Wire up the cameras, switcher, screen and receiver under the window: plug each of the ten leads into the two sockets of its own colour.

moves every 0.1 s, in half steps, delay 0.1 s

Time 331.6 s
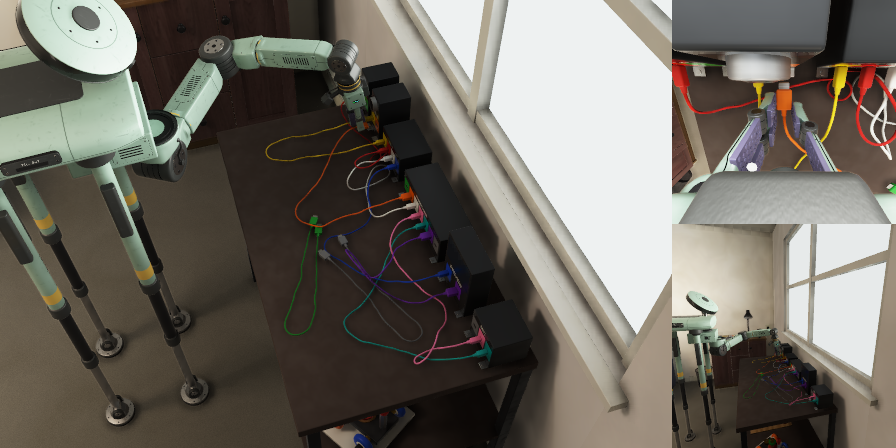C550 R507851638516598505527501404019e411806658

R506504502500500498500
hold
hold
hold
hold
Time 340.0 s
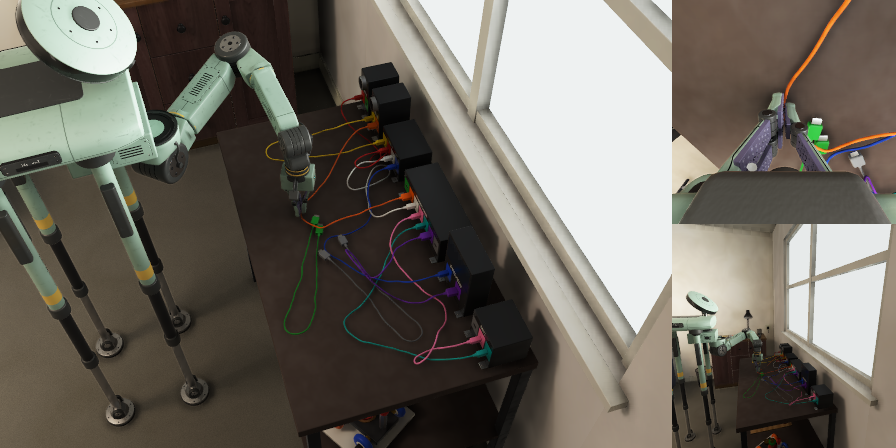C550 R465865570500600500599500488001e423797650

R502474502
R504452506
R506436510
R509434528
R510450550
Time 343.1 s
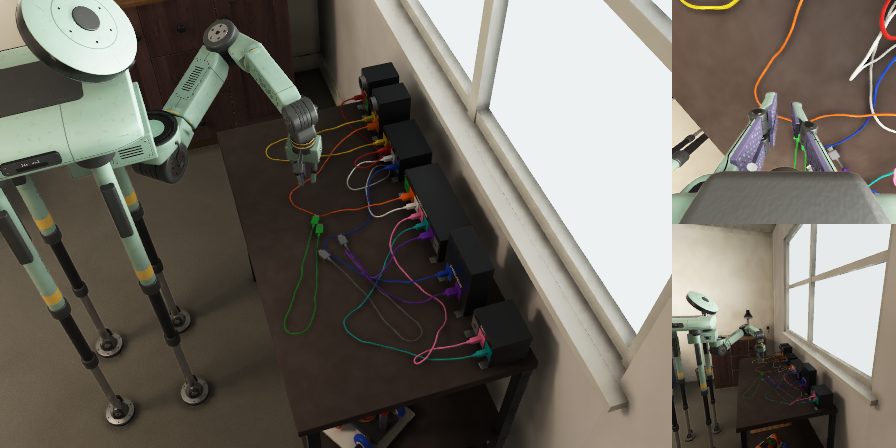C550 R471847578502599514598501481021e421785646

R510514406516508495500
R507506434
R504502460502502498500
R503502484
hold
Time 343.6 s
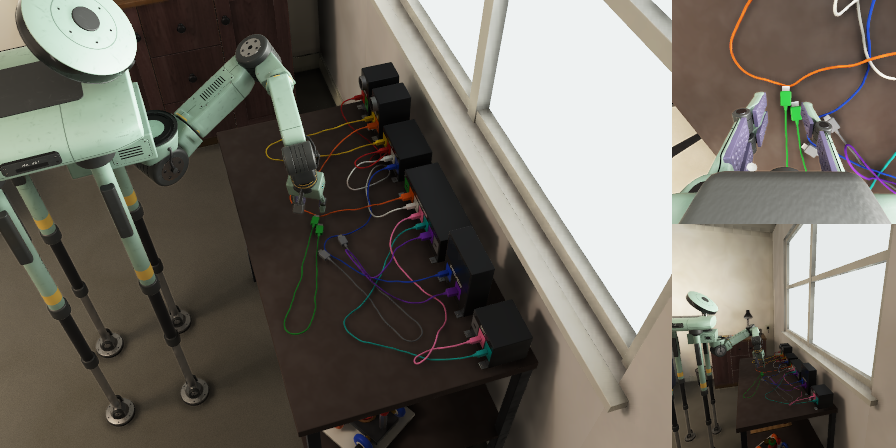C550 R473849557506596526597500476044e442784627

R500500500
hold
hold
R500508506500500500483
R502518512
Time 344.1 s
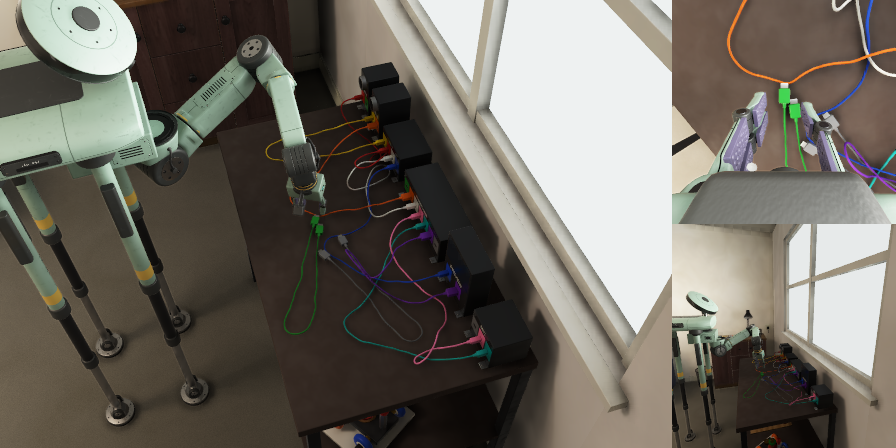C550 R473849556506597525597500475044e442784627

R507532520
R507544524
R505548516
R500544504
R500532500
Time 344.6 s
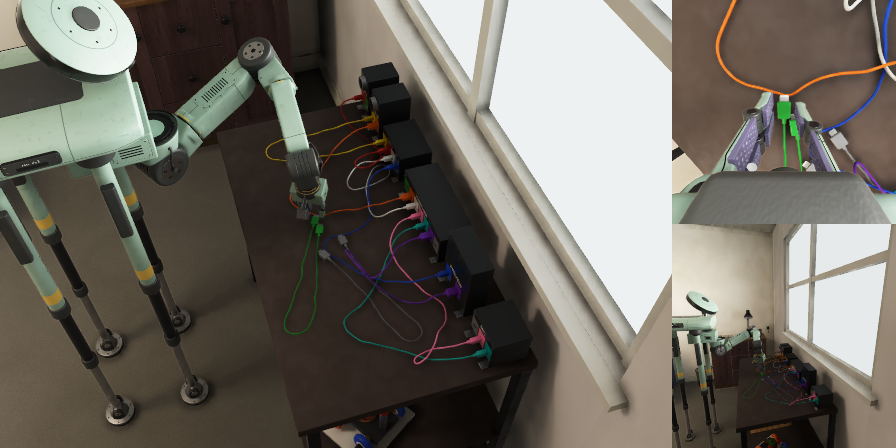C550 R475859561506597525597500475027e442788630

R500518496
R495508482
R491504468
R493500476
hold
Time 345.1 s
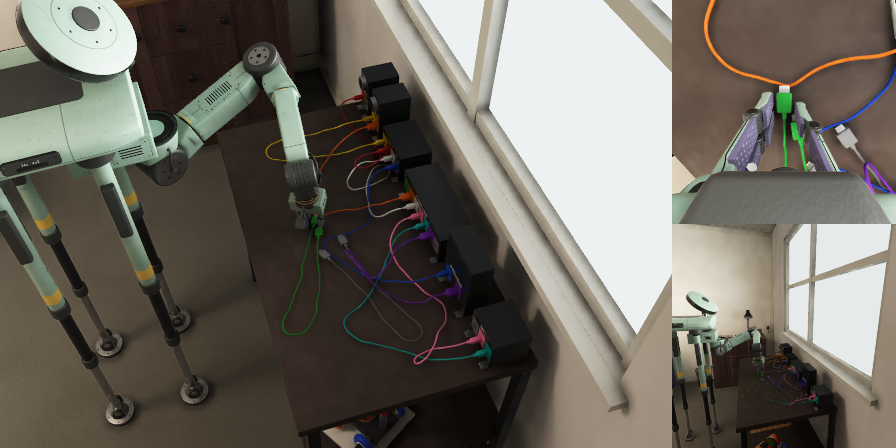C550 R473863556506596526597500475027e445790627

R500500500
hold
hold
hold
R500500498
R500500498500500500473
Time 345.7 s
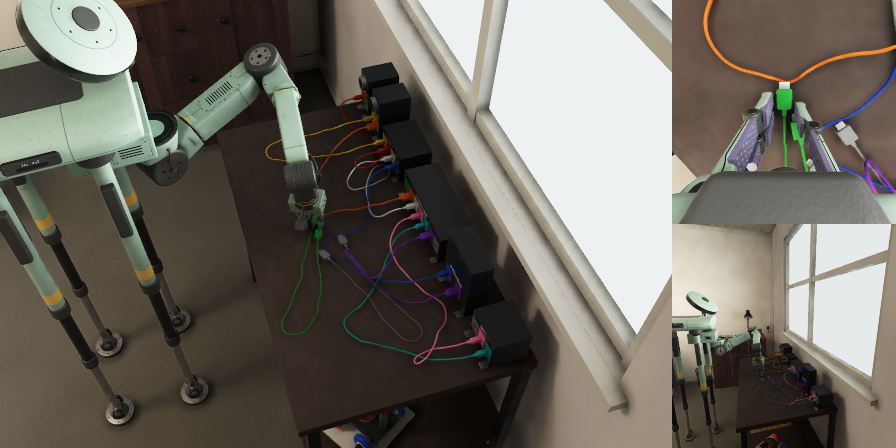C550 R473863556506597525597500475027e446790627

R500500498
hold
hold
hold
hold
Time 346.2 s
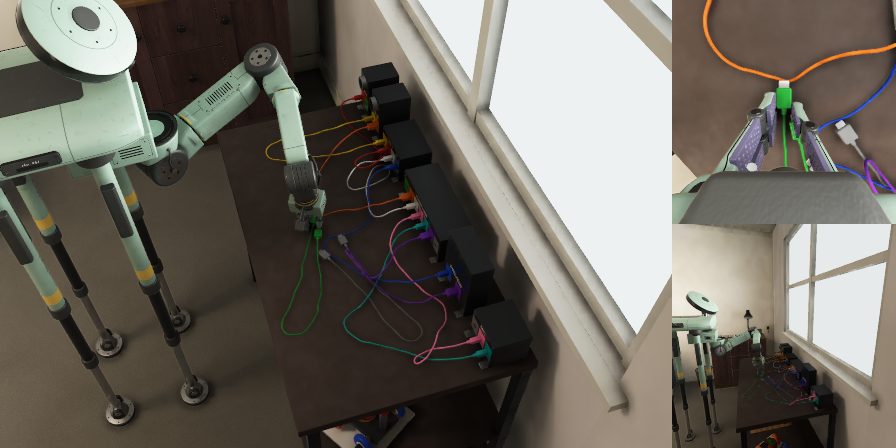C550 R473863556506596525597500475019e446790626

hold
hold
hold
hold
R495488482
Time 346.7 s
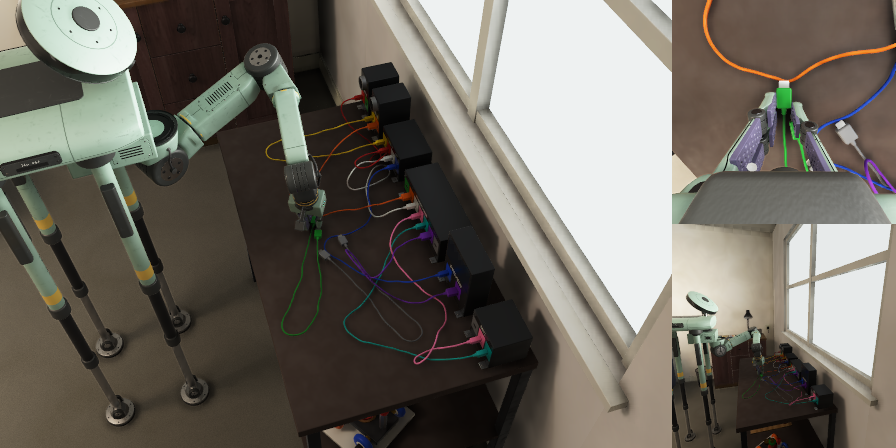C550 R473863556506597525597500475019e446790626

R493470470
R495436486500506500500
R503410520500512500500
R511424568500520500500
R518458607500530502500
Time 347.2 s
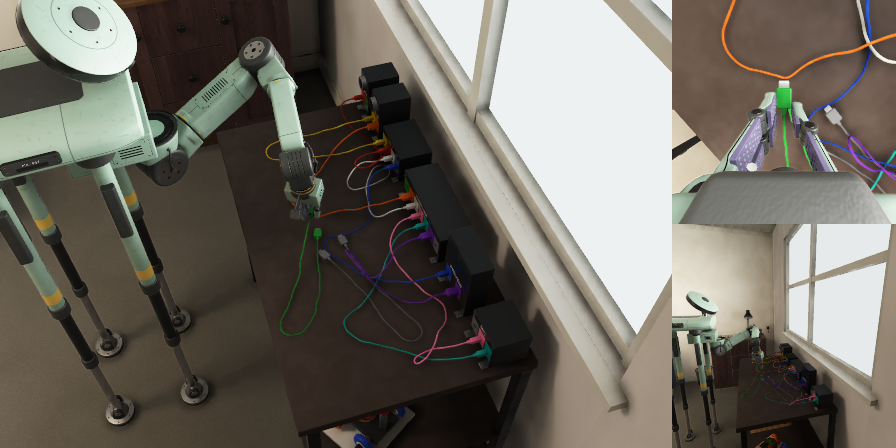C550 R473848555508597525595499469019e444785625

R525486629500538502500
R525498637502540500500
R523502635502540500500
R523502635502540500500
R525502633502540498500
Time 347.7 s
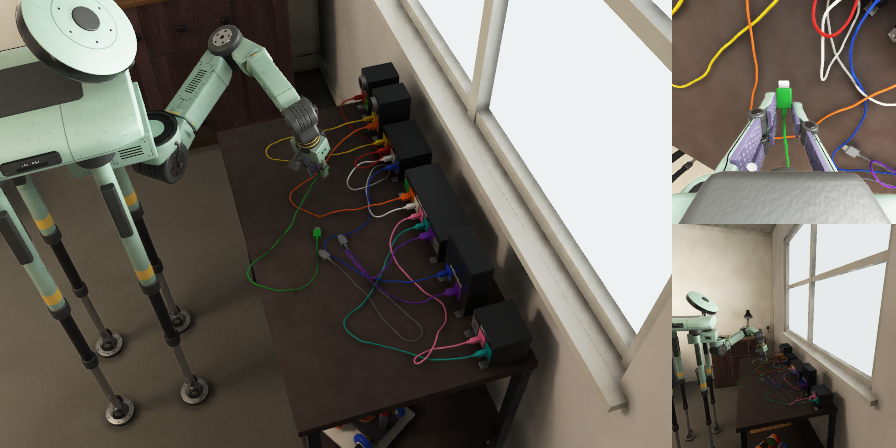C550 R479845589515597520579500439019e420791649

R527500637502540498500
R527500633502538500500
R527502635502540500500
R527502635502540498500
R527502637502540498500
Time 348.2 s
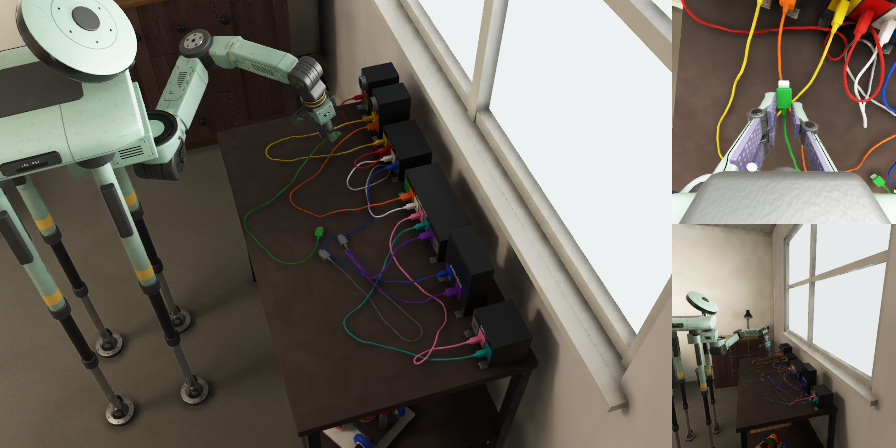C550 R485846625522597514552500415019e397803661

R531504633502536498500e474534509
R539510631502530498500
R548522610502518498500
R553530582502508500500
R548530544
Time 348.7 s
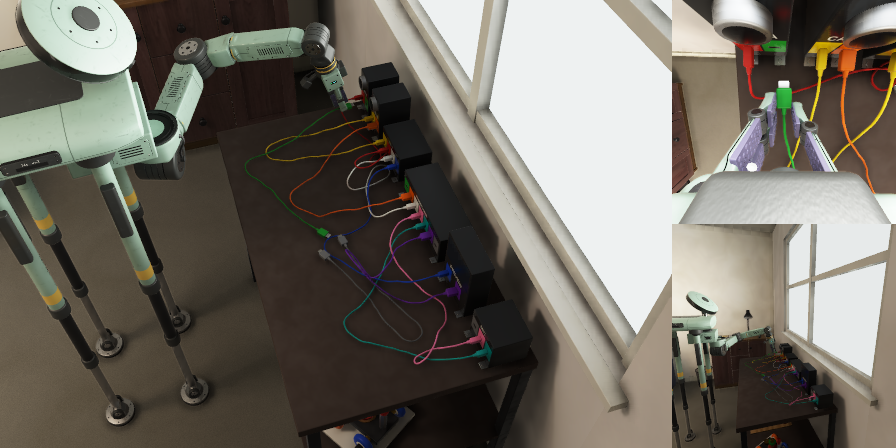C550 R495849658526596507529499404019e391811664

R535524519
R518514501
hold
R502500498
hold
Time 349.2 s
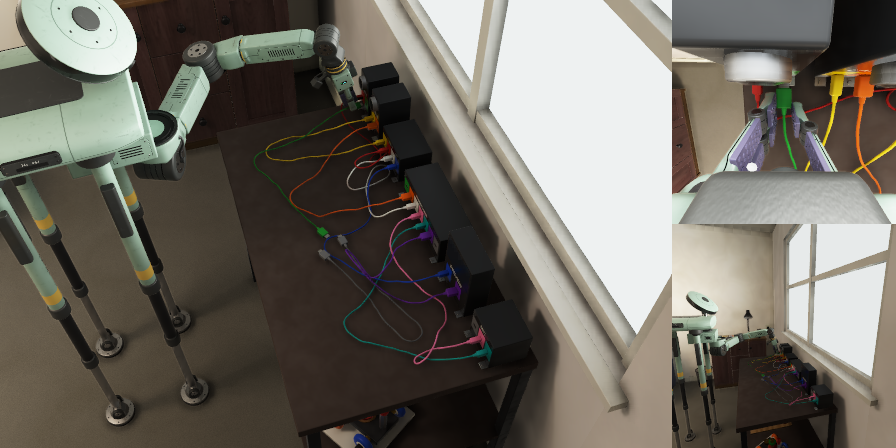C550 R501853662526596508529500404019e397813663

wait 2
R508498500
R514498501
R516500503500502498500
R516500503
R516500503502500496500
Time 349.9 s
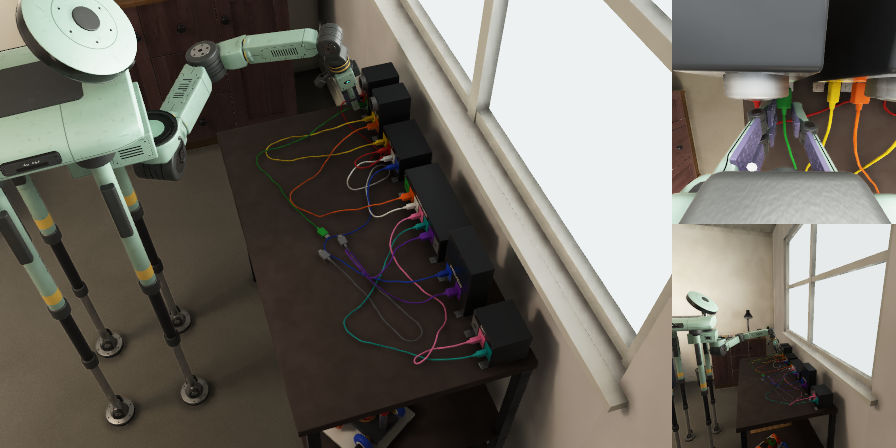C550 R504853663526596508528500404019e399813662

R516500503
R518502505502502490500
R522504507501502486500
R522502505502498494500
R522500503504496500500
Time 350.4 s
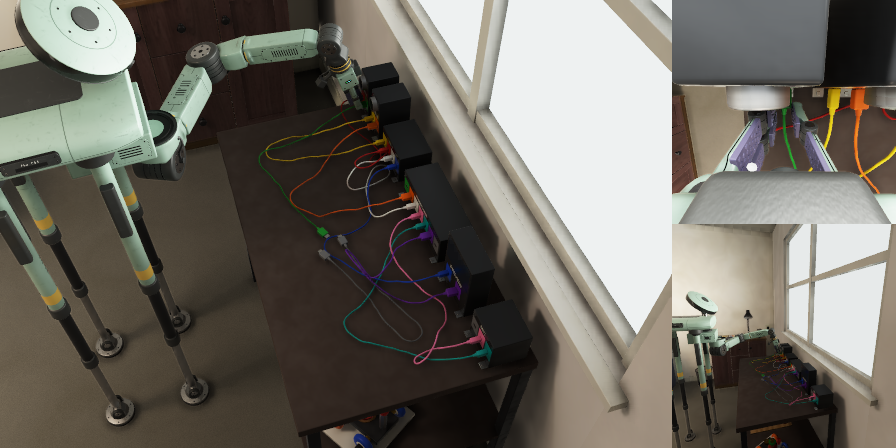C550 R505853663529595508527500404019e399814662

R520502505504500496500
R520504505500502488500
R520504505500500488500
R520504505504500492500
hold
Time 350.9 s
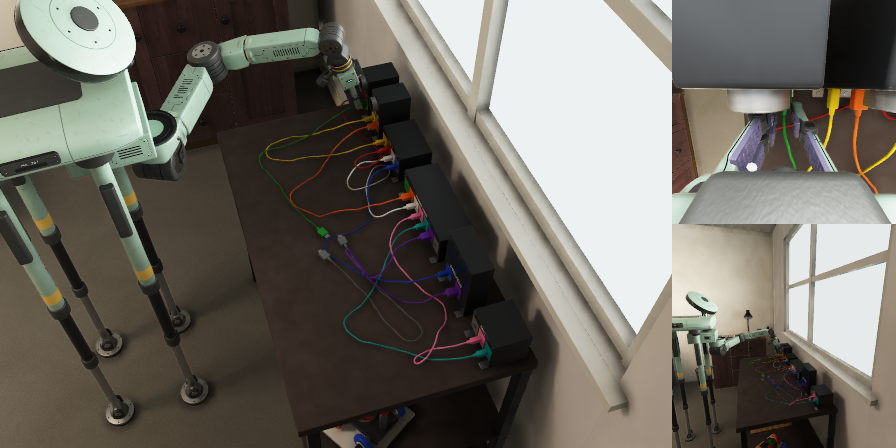C550 R505853663527596507528500404019e401813662

hold
R510502502502500496500
R500500500500500500500
R498500498
R498500498
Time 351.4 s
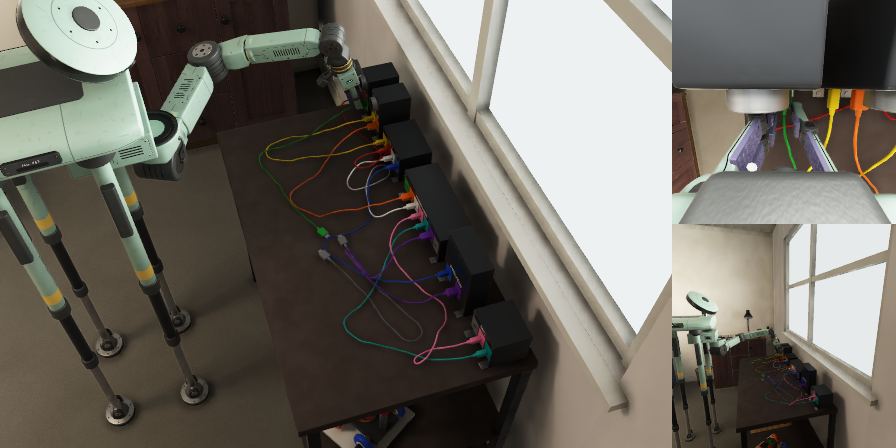C550 R505853663527596508528500404019e401813662

hold
hold
R498500498498500500510
R498500498498500500506
hold
hold
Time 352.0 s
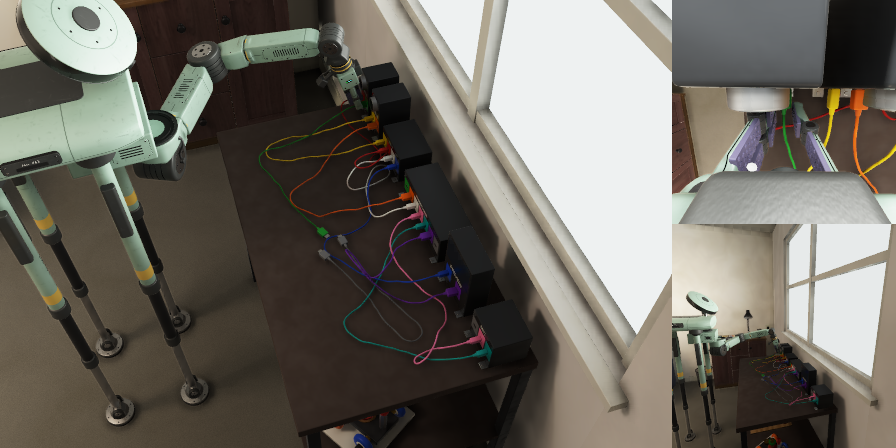C550 R505853663528596508528500404023e400813662

R498496500
R496488500
R489474482500502500500
R476460451500504500500
R467460417500510502500
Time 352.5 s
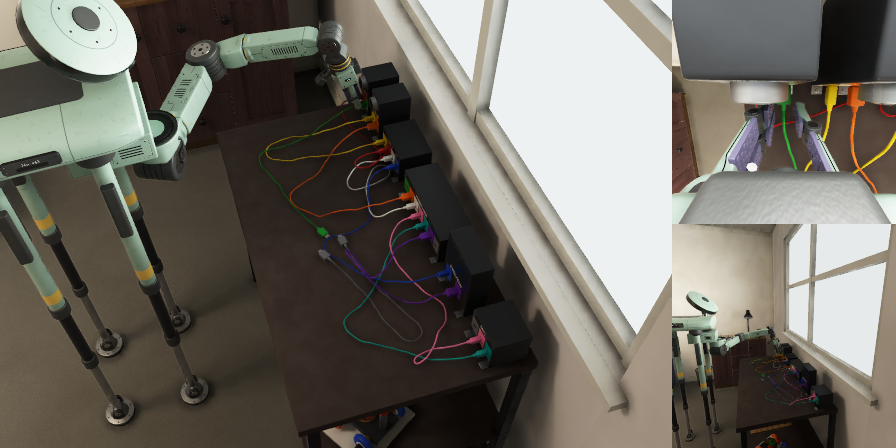C550 R504850662527596507527500404025e399812662

R466480393500522502500e488498502
R470500385500532502519
R469508383500540502500
R467506383498542502500
R469506383498542502500
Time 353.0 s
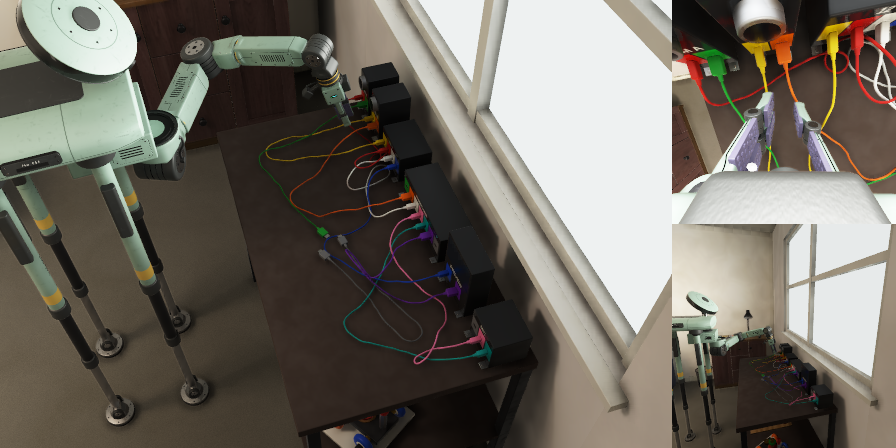C550 R496846635528596503506501400025e396810663

R471506383498542502500
R471506381498544502500
R471506381498544502500
R473506381498544502500
R475504383500542502500
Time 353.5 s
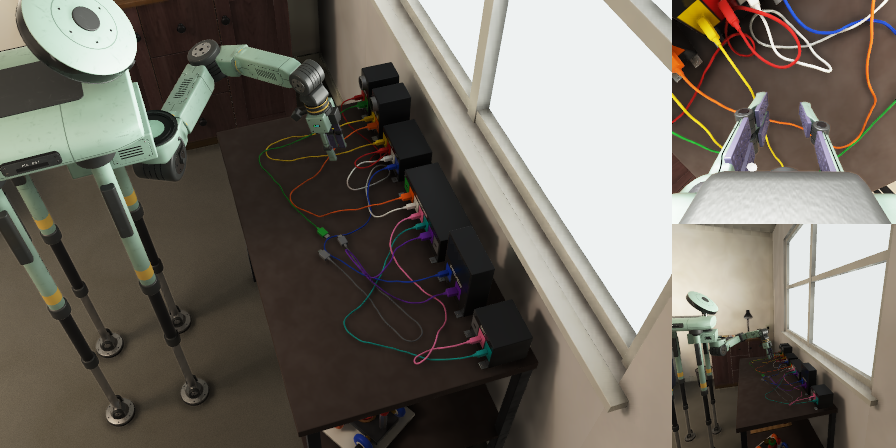C550 R488847604525596492467500406044e402811661

R475504383500542500500
R475504381498542500500
R475506381498542502500
R478506387500536502500
R478504395500526500500
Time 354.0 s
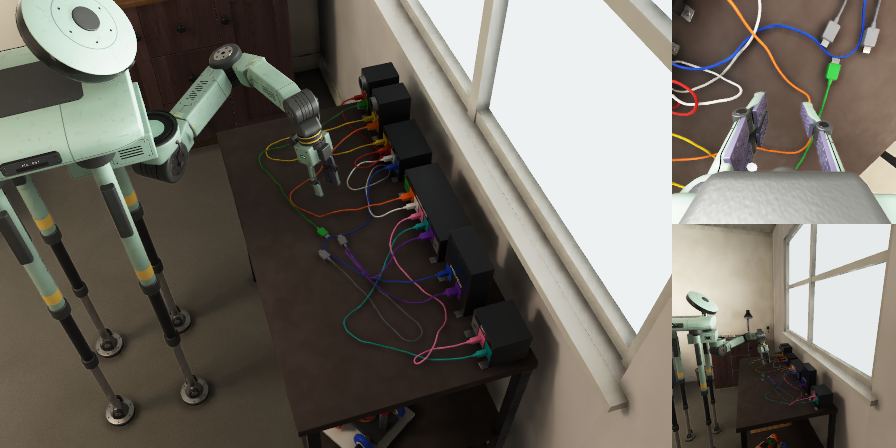C550 R481848572519597483434500425044e419811655

R481504413498516500500
R486502441
R493502470
R498500488
R500500498500500500500
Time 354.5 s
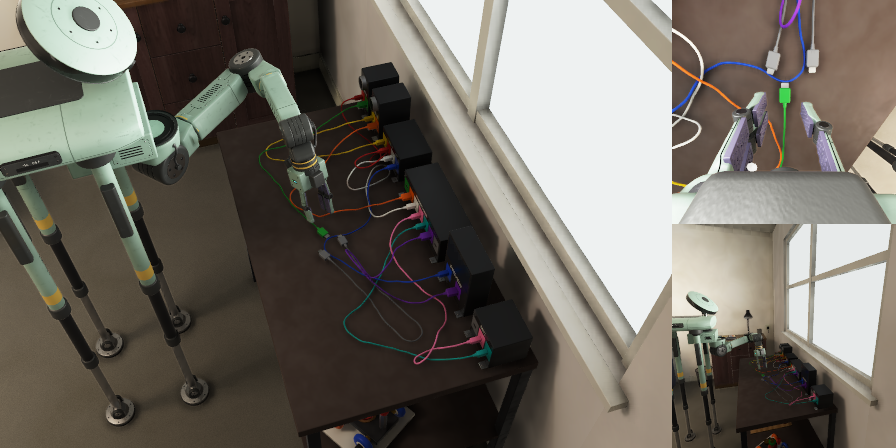C550 R477849553517597481424500435044e432808646

hold
hold
hold
R500508502504500504487
R500516502508500508500
R500532502512500512500
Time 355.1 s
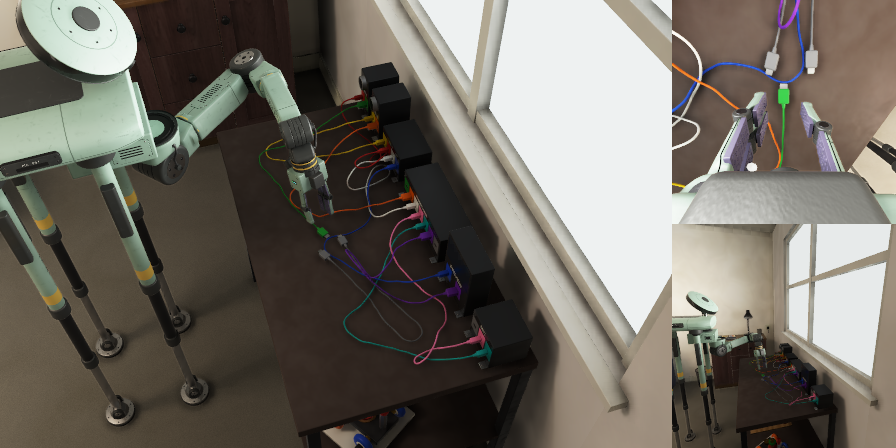C550 R477850552516597482424500435042e433808645

R500544502517502513500
R500550502512502510500
R500546500
R498534500
R500520500
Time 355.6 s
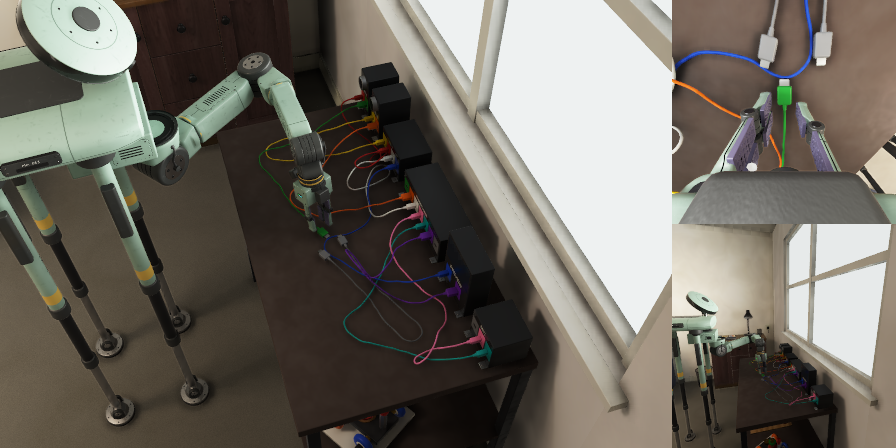C550 R477861553507599491424500435031e438809641

R500510500
hold
R500500500
R500500500500500500469
hold
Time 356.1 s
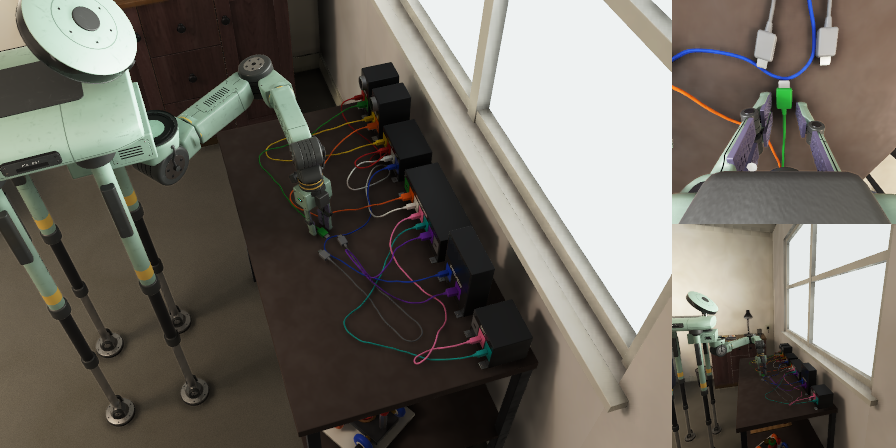C550 R477863553508599491424500435031e438810642

hold
hold
hold
hold
hold
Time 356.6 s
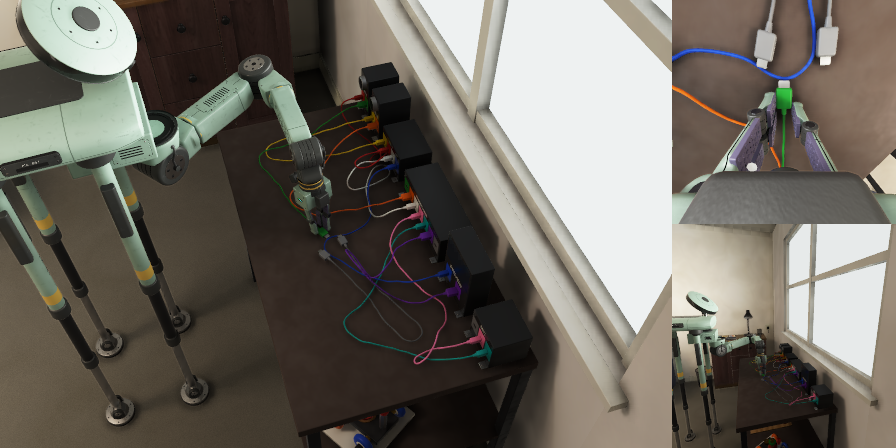C550 R477864553508599491424500435019e438810642

hold
hold
hold
R488490512
R481472525500498500500
R487436525500484500500
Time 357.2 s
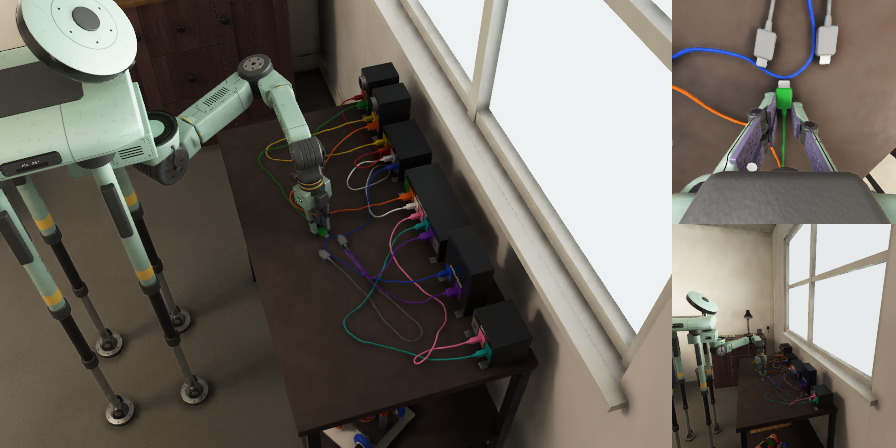C550 R476863554508599491424500435019e437810642

R503410518500470500500
R535420521502452502500
R567450529502440502500
R585480533500436500500
R589496535500434498500
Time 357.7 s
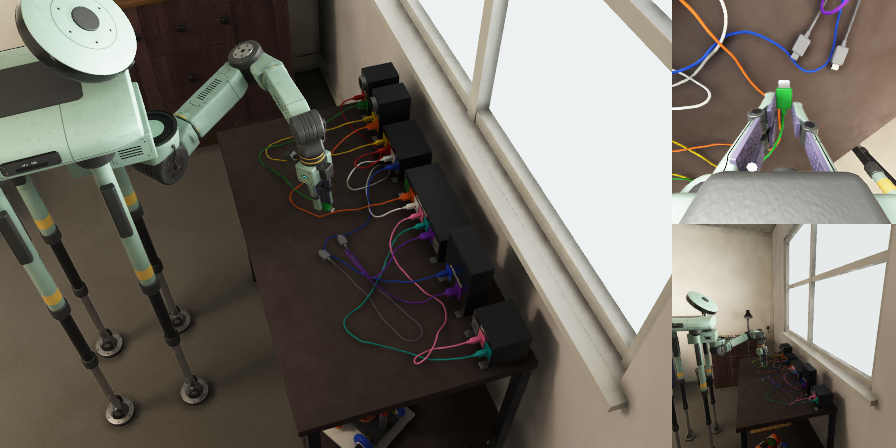C550 R482846560509599494449500414019e434799643

R593502534502432500500
R595506532502434500500
R599510532502436498500
R601514532502440498500
R595524532502458498500
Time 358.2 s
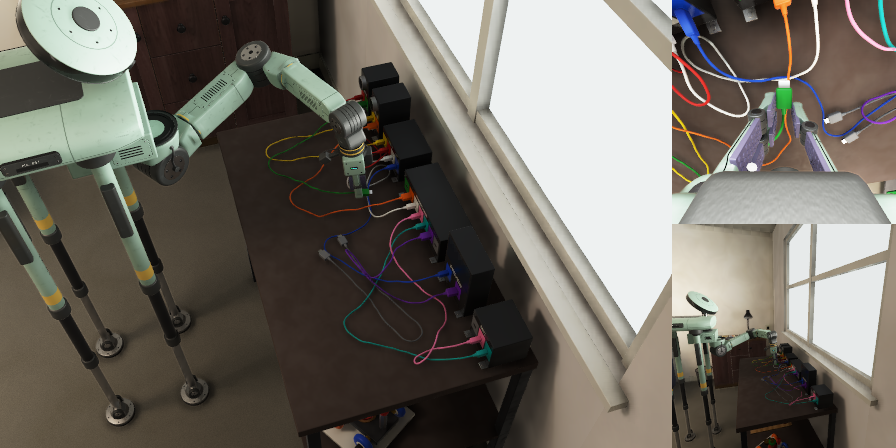C550 R507846570510599501508501400019e440795635

R587532531500478498500
R565532522500492498500
R536524511
R516514505
hold
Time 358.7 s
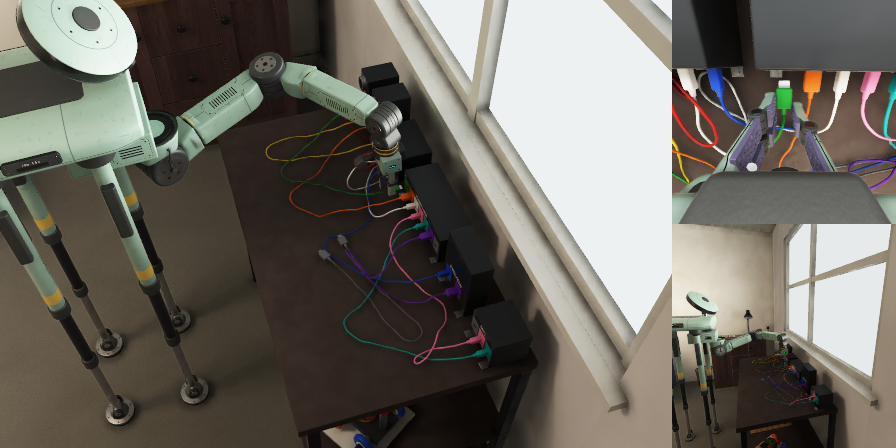C550 R526853576509599504528501404019e448799628

hold
R500500498
hold
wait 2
R508498504498500506500
R514496507496500510500
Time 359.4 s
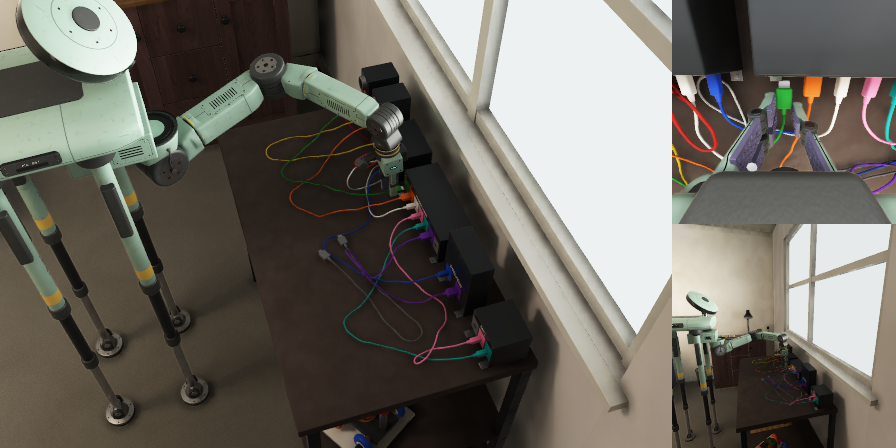C550 R526853576510599504528501404019e448799628

R516498507496500508500
R516500505
R516500503500500498500
R518506505502500494500
R522506507500500488500
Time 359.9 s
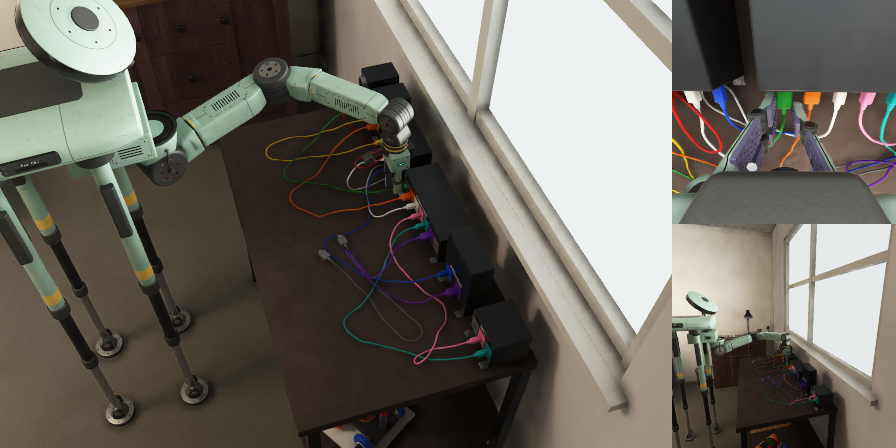C550 R529852578504600502528501404019e451800624

R526506509499502486500
R528506507502500492500
R530504507504496498500
R522506505502498494500
R520506507499504486500
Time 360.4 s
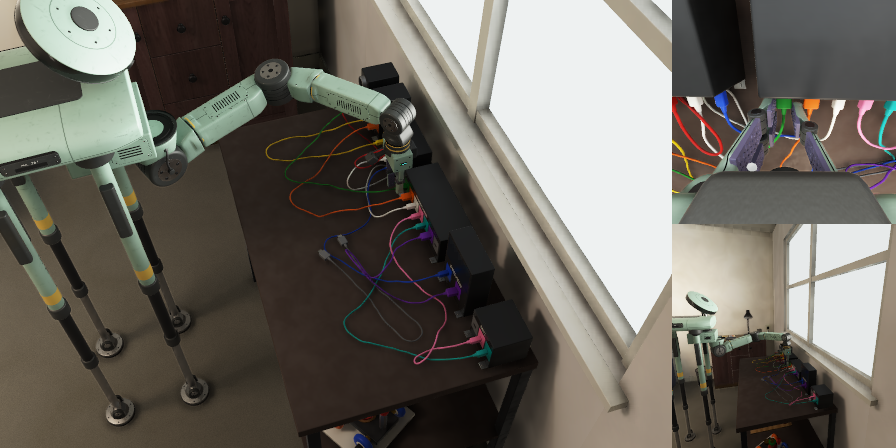C550 R531853578504600503529501404019e452800623

hold
R522504505502500492500
R522504505502500494500
hold
hold
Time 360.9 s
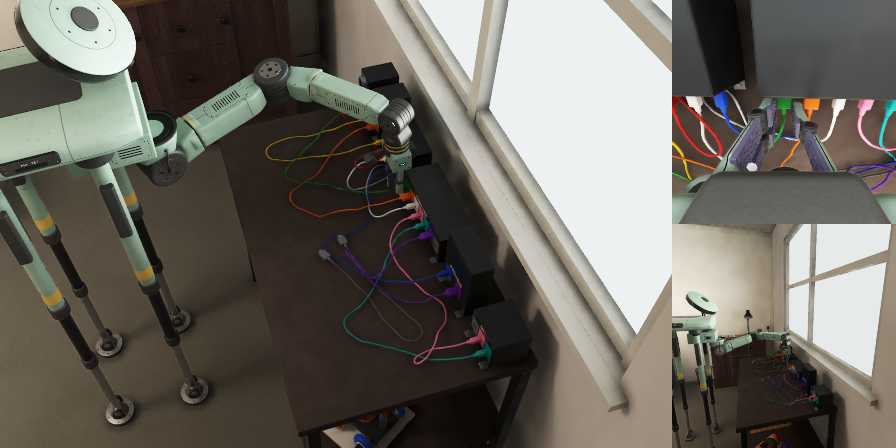C550 R531853578505600503528501404019e451800624

R510502502500500496500
R500500500500500500500
R496500498
hold
hold
R500500500500500500500
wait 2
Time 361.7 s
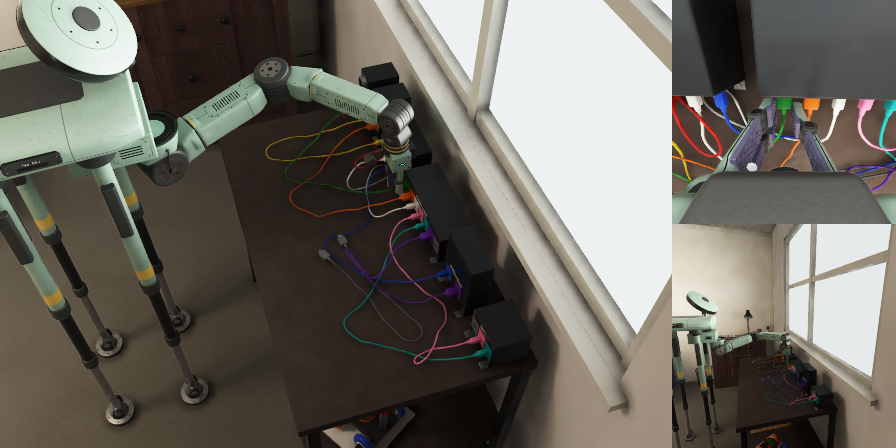C550 R530853578506600503528501404019e451800624

hold
R498500500500500500510
R498500500500500500505
hold
hold
hold
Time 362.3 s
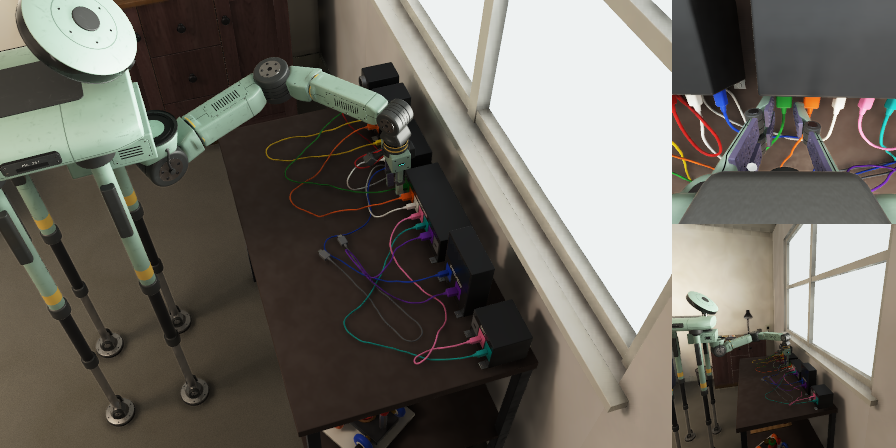C550 R530853578506600503528501404024e451800624

R498494500
R496486498500500502500
R476470497500496502500
R450454494500492500500
R428462493500472496500
R417486487502450496520
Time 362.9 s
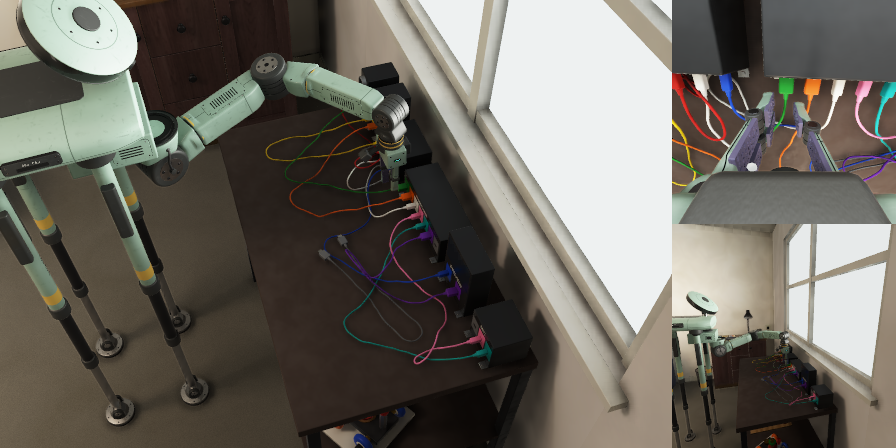C550 R525847577505600503531501405024e448796627

R419502485504436496500
R423506485504430496500
R427506487504430496500
R429508487504430496500
R429508487506430498500e490494506
